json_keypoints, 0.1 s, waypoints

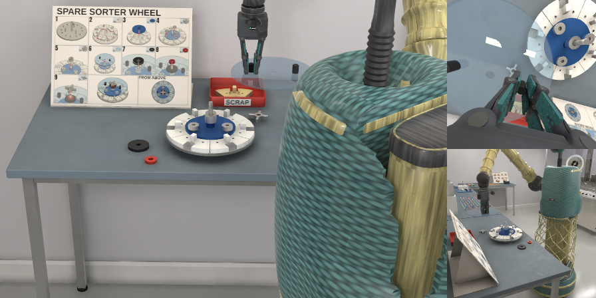R 759 -317 181, -1 0 -100, 61 79 -1, 14. Base. Camera -724 931 958, 69 -54 -47, -61 -79 2
{"arm": {"points": [760.1, -317.0, 301.1, 749.2, -330.7, 181.2, 769.8, -303.9, 181.0]}, "base": [0.0, 0.0, 0.000]}

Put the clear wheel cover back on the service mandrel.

{"arm": {"points": [759.9, -240.8, 300.2, 752.9, -249.3, 180.2, 765.3, -233.1, 180.1]}, "base": [-0.1, 0.1, 0.000]}
